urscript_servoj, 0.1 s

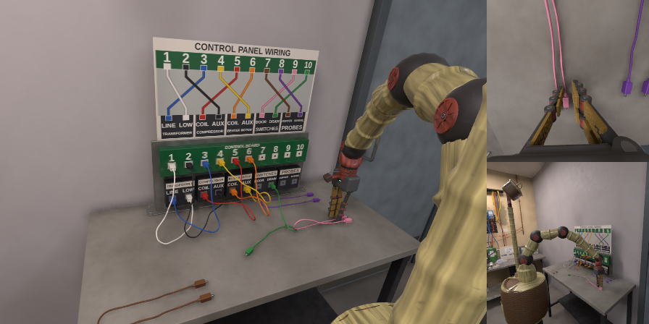R joints 24 31 42 61 0 45 62, 647 -273 27, 1 -1 -100, 100 9 0, 19. Torso joints 260. Base. Camera -116 371 612, 87 -28 -40, -27 -96 8
servoj([0.4158, 0.5421, 0.7338, 1.0692, -0.0064, 0.7825, 1.0744])
rq_move(219)
set_torso([0.260])
set_base([0.000, 0.000, 0.0000])

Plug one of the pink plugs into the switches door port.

servoj([0.4194, 0.5445, 0.7356, 1.0697, -0.0057, 0.7789, 1.0703])
rq_move(207)
set_base([0.000, 0.000, 0.0001])
